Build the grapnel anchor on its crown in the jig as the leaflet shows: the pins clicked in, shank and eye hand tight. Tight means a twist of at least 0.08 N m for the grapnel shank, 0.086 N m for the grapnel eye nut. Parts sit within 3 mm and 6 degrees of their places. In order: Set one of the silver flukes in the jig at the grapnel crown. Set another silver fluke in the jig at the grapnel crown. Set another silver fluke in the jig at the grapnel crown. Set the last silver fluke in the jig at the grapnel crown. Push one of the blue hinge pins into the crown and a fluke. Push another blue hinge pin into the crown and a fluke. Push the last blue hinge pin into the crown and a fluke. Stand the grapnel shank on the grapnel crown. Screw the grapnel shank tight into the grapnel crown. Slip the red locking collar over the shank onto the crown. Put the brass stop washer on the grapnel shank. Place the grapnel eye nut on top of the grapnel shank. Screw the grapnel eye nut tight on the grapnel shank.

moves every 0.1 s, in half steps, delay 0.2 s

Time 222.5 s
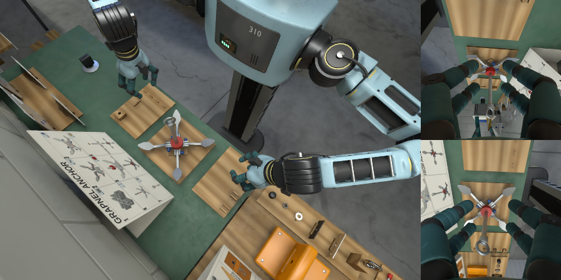C568 R448636355500600500563500578044t518470631i519530631m481530631r481470631e418592424 L525650289463589528441500420030t518523631i519477631m481476631r481523631e620601290

done
